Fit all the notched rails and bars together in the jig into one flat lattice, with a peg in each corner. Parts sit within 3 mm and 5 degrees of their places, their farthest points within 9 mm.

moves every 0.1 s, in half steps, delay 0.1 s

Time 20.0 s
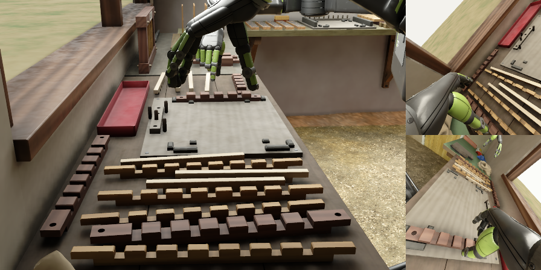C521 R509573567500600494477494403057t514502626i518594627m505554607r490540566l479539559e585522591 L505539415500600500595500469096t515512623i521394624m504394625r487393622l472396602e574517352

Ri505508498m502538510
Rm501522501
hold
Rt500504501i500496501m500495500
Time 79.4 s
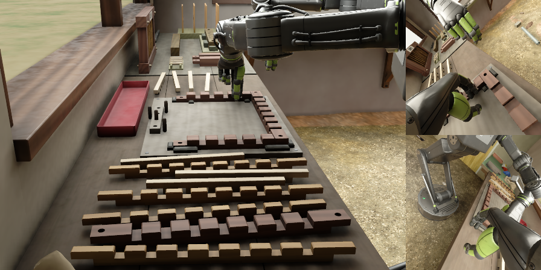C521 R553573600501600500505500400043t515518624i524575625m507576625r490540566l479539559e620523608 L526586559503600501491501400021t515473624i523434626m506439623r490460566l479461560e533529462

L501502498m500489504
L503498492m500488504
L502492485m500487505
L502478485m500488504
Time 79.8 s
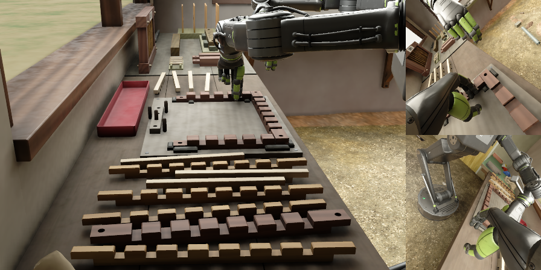C521 R553573600501600500505500400043t515518624i524575625m507576625r490540566l479539559e620523608 L526586559503600500491501400022t515473624i523434626m506438624r490460566l479461560e532529461

L501468487m500491502
L501474491m500500499
Lm500506498
L502496497
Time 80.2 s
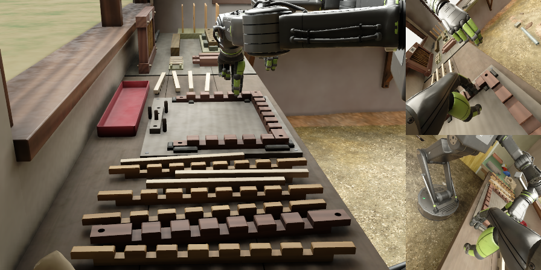C521 R553573600501600500504500400043t515518624i524575625m507576625r490540566l479539559e620523608 L525581557503600500490501400028t515473624i523434626m506427627r490460566l479461560e531527459

Lm500504499
hold
Lm500501500
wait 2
L503510499
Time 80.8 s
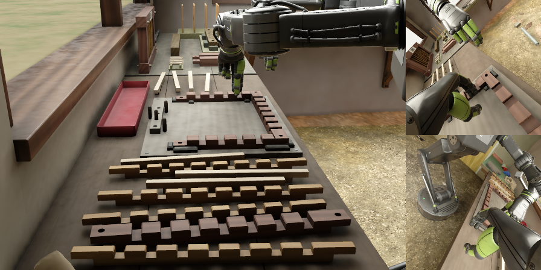C521 R553573600501600500504500400043t515518624i524575625m507576625r490540566l479539559e620523608 L525581557503600500490500400025t515473624i523434626m506433626r490460566l479461560e531527459

L503522502499498502500
L502526504
L501520503
L500510504
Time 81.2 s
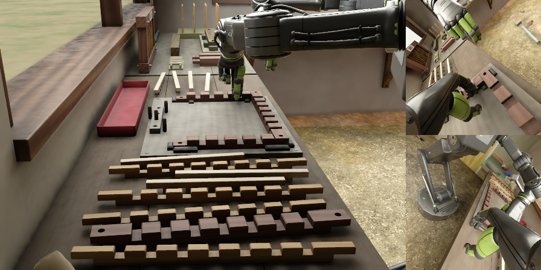C521 R553573600501600500505500400043t515518624i524575625m507576625r490540566l479539559e620523608 L526586558503600499491500400024t515473624i523434626m506434625r490460566l479461560e532529460

L501506506
L501504510m500496501
L500504512m500494502
L499504509m500491503
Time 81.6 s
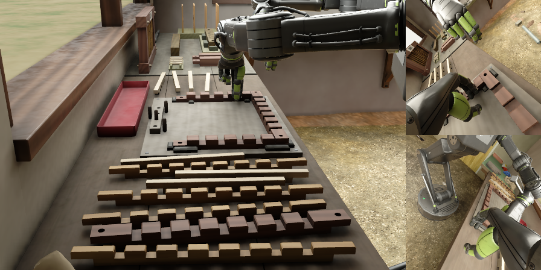C521 R553573600501600500505500400043t515518624i524575625m507576625r490540566l479539559e620523608 L526586560502600500491500400021t515473624i523434626m506441622r490460566l479461560e533530462

L501502503m500487505
L501498491m500485506
L500492481m500483506
L501480479m500484505
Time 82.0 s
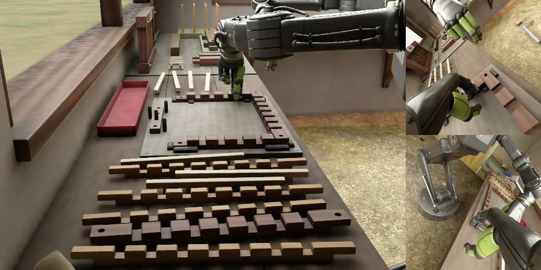C521 R553573600501600500505500400043t515518624i524575625m507576625r490540566l479539559e620523608 L526586559502600500491500400022t515473624i523434626m506438624r490460566l479461560e533530462

L502468485m500487503
L503474492m501495501e497480498
Lm500505498
L500496496m500509498
